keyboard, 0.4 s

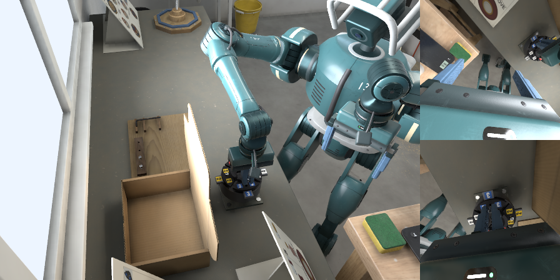R 119 751 586, 1 100 0, -98 1 -22, 9. L 322 555 497, 0 100 0, -74 0 68, 110. Base. Camera 878, 1 71 70, 100 -2 0

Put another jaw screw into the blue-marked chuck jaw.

R> a1 f9 x9
